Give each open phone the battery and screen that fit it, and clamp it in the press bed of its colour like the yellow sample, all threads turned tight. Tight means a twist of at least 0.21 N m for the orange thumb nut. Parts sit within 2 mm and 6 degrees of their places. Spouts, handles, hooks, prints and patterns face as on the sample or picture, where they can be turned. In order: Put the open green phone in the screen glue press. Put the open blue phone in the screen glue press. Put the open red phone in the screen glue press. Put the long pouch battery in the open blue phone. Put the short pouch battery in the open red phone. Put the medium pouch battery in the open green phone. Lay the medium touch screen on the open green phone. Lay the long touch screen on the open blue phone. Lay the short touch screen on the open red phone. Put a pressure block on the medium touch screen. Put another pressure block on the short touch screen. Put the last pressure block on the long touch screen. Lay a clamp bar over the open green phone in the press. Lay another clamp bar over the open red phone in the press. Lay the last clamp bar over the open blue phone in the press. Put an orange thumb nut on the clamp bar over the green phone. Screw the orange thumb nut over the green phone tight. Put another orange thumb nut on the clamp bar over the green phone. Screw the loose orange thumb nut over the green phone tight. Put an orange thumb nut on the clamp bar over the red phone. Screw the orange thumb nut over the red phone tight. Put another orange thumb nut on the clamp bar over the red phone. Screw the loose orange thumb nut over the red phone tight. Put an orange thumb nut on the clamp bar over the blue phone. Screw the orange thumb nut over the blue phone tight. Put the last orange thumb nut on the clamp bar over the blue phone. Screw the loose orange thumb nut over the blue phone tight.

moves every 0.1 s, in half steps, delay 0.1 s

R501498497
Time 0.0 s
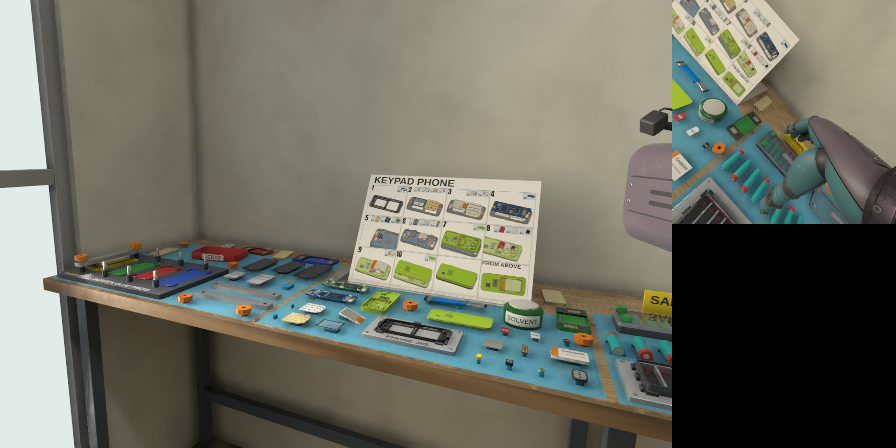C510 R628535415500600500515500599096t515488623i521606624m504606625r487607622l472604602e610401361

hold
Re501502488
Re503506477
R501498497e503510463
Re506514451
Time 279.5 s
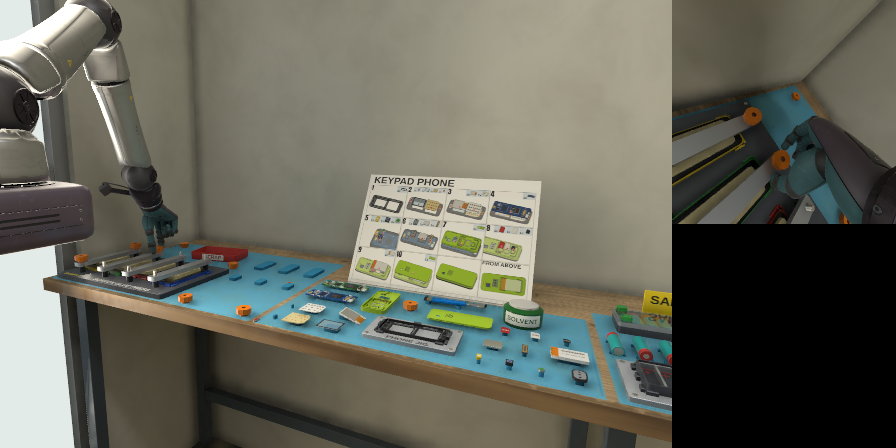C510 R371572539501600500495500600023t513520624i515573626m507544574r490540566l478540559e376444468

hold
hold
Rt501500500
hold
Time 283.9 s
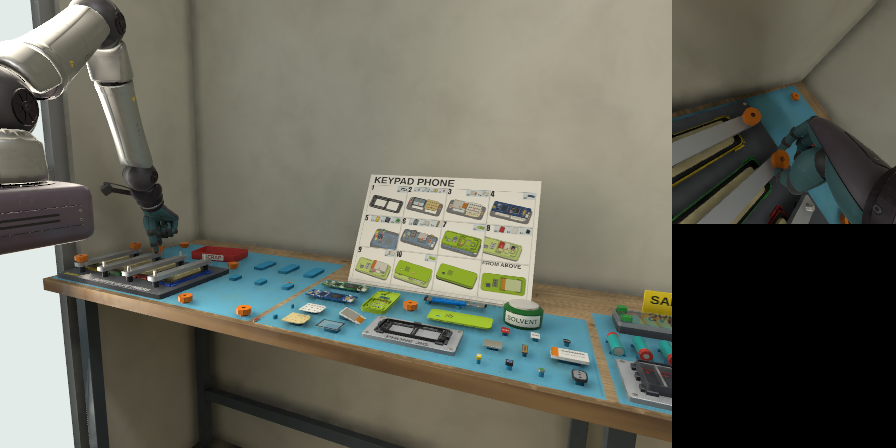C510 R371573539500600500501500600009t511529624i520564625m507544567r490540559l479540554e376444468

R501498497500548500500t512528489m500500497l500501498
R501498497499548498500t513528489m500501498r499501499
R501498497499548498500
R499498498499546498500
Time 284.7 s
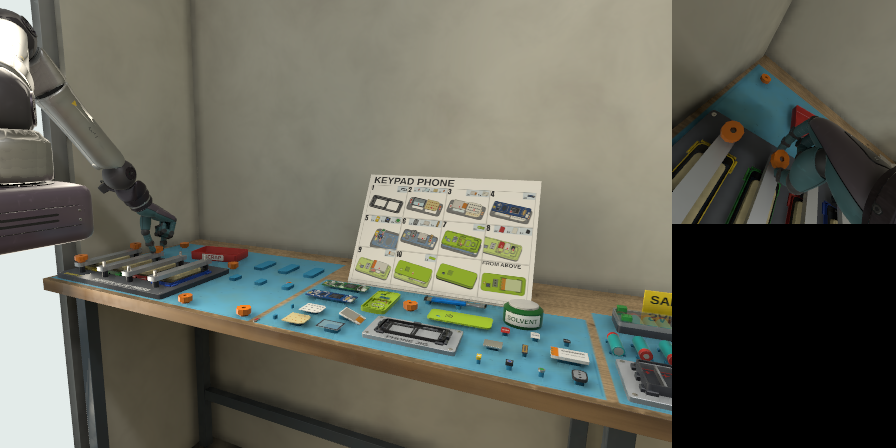C510 R371573539500600499548501588010t511529624i520564625m507545563r490543556l478542551e335454461

R499496498502542499500t515529488
R499496498500534500500
R499496498500526500500t517529488i500471487
R499496498500520500500
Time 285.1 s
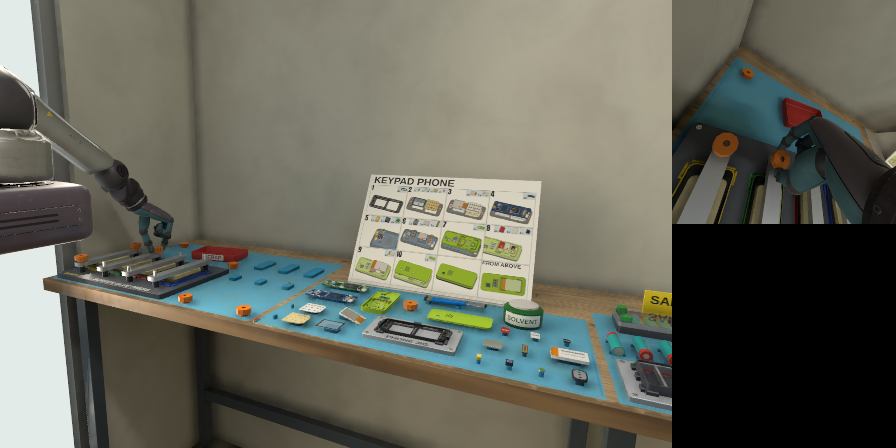C510 R371572539500600500566500575010t511529624i521564625m507545563r490543556l478542551e320467455

R501496497500518500500
R503498497500496500500t515530487i502472488
hold
hold
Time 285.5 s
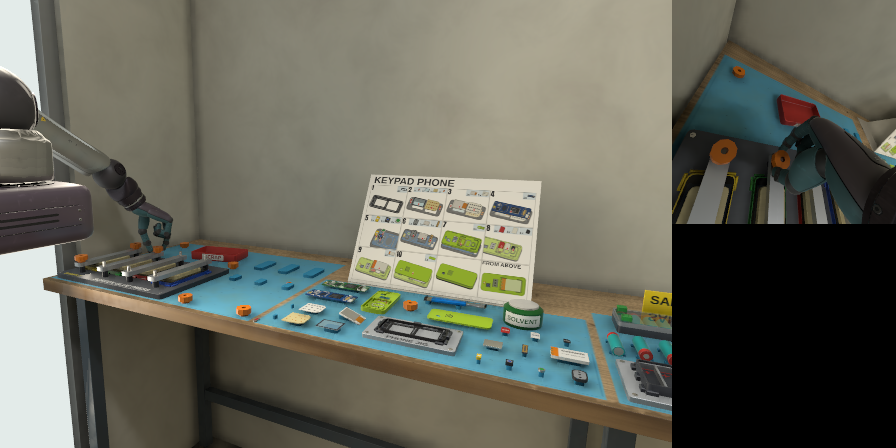C510 R371572539500600500572500569010t515529624i519565625m507545563r490543556l478542551e317472453

Rt512529488i499471487
hold
R501498497
hold
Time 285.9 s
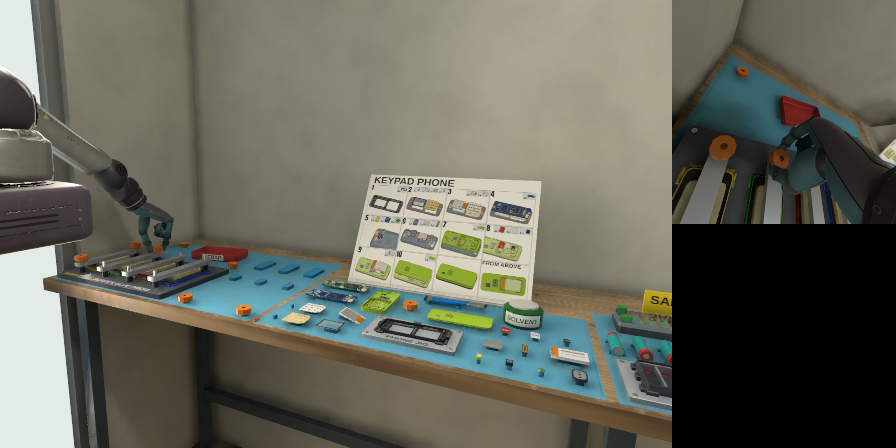C510 R371572539500600500569500573011t518529624i519565625m507545563r490543556l478542551e319469454

Ri502472488
hold
Rt508521493i502480493
R499498498t502507499i503493499
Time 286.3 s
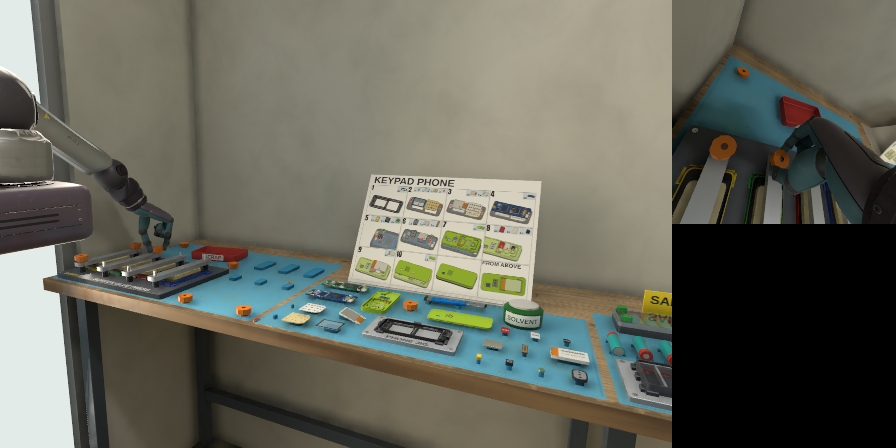C510 R371572539500600500568500573011t518528624i515565625m507545563r490543556l478542551e319468454

R497498499t499499500i502501500
Rt500497500i503503500
Rt500494500i501505500m500500501
Rt499492500i500508500m500499505r500500503l500500503
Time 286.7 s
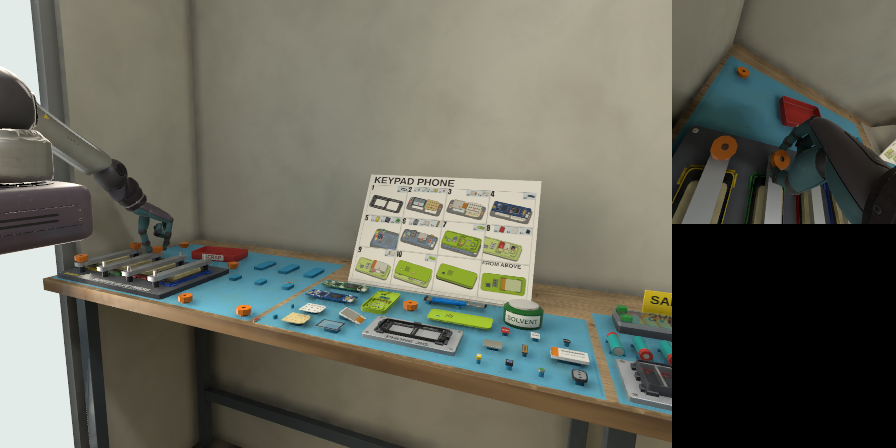C510 R371572539500600500569500573015t517526625i518568626m507545563r490543556l478542551e319469454

Rt498495500i498506500m500500506r500498506l500499504
Ri498502500m500500506r500497507l501498506
Rt499500500i498499500m500500506r500499504
Rr500500502l500500502
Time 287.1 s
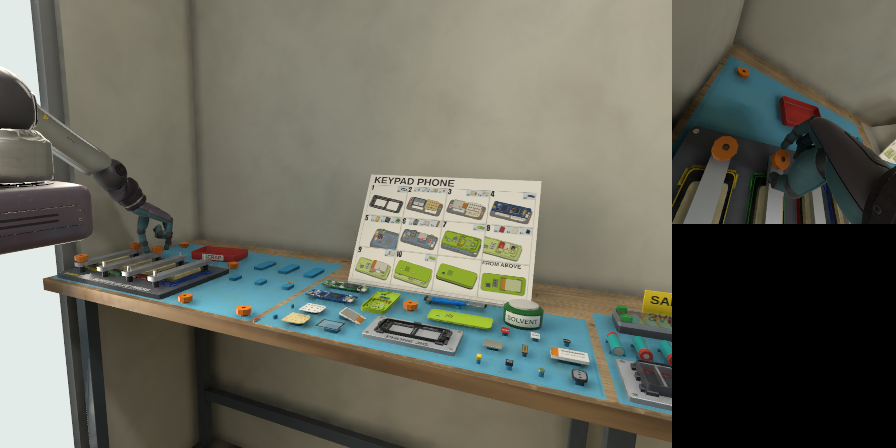C510 R371572539500600500569500573024t516520625i516574626m507544570r490541562l478540556e319469454

R501494497m499499503r500500502l500500502
R501486497
R505474496m500500501r500500502l501499502
R523456492r500499501
